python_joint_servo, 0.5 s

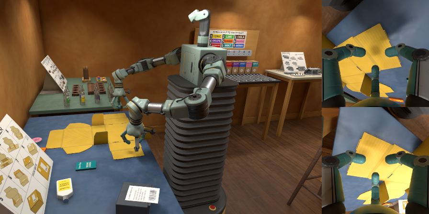R joints 59 52 -73 95 108 -90 -24, 484 -277 56, -1 23 -97, 1 97 23, 44, tips 0 -30 133, 26 15 132, -26 15 132. L joints 63 51 -80 96 107 -86 -23, 486 256 56, -1 -23 -97, 0 97 -23, 44, tips 0 30 133, 26 -15 133, -26 -15 132. Torso joints 424. Base. Camera 692 1283 660, -29 -89 -35, -95 30 5
right.servo_j([1.025, 0.916, -1.270, 1.659, 1.877, -1.565, -0.426])
right.gripper.move(0.044)
right.move_thumb(0.000, -0.030, 0.133)
right.move_index(0.026, 0.015, 0.132)
right.move_middle(-0.026, 0.015, 0.132)
left.servo_j([1.107, 0.890, -1.391, 1.672, 1.873, -1.499, -0.399])
left.gripper.move(0.044)
left.move_thumb(0.000, 0.030, 0.133)
left.move_index(0.026, -0.015, 0.133)
left.move_middle(-0.026, -0.015, 0.132)
torso.move(0.424)
base.move(0.000, 0.000, 0.000)

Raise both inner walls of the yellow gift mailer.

right.servo_j([0.960, 0.882, -1.253, 1.535, 1.822, -1.497, -0.552])
right.gripper.move(0.045)
right.move_index(0.026, 0.015, 0.133)
right.move_middle(-0.026, 0.015, 0.133)
left.servo_j([1.036, 0.860, -1.375, 1.549, 1.823, -1.433, -0.524])
left.move_index(0.026, -0.015, 0.132)
